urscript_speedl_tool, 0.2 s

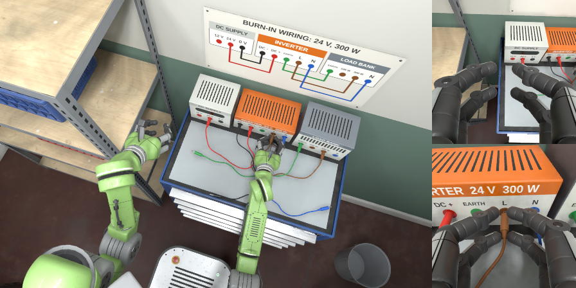R 225 1085 431, 27 42 87, 95 0 -30, 8, tips 18 -13 145, 18 11 145, -18 11 145, -18 -11 144. L -163 826 362, 24 64 73, 95 0 -31, 18, tips 18 17 146, 18 -17 146, -18 -17 146, -18 17 146. Base. Camera 1141, 1 93 36, 100 -1 0

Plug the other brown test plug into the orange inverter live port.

speedl(in_tool([0.000, 0.000, 0.000, 0.00, 0.00, 0.00]), a=5) # right
rq_move(226) # right
set_thumb([0.000, -0.016, 0.006]) # right
set_index([0.000, 0.021, 0.011]) # right
set_middle([0.000, 0.021, 0.011]) # right
set_ring([0.000, -0.021, 0.011]) # right
speedl(in_tool([0.000, 0.000, 0.000, 0.00, 0.00, 0.00]), a=5) # left
rq_move(219) # left
set_thumb([0.000, 0.000, 0.000]) # left
set_index([0.000, 0.000, 0.000]) # left
set_middle([0.000, 0.000, 0.000]) # left
set_ring([0.000, 0.000, 0.000]) # left
set_base([0.000, 0.000, 0.00])
